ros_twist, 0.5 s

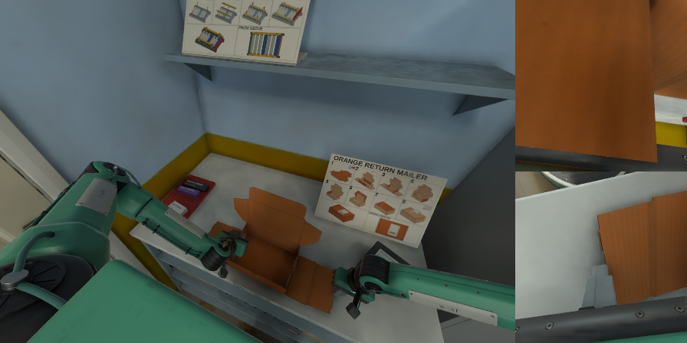R 442 -123 24, 0 21 -98, 2 98 21, 0. L 490 264 41, 76 -1 -65, 1 100 0, 2. Base. Camera 131 33 766, 68 31 -66, 41 -91 0

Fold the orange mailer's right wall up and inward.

right_twist: {linear: {x: 0.001, y: 0.065, z: 0.050}, angular: {x: 0.55, y: 0.00, z: -0.01}}
right_gripper: {position: 0.000}
left_twist: {linear: {x: 0.000, y: -0.001, z: 0.000}, angular: {x: 0.00, y: 0.00, z: 0.00}}
left_gripper: {position: 0.000}
cmd_vel: {linear: {x: 0.000, y: 0.000}, angular: {z: 0.000}}
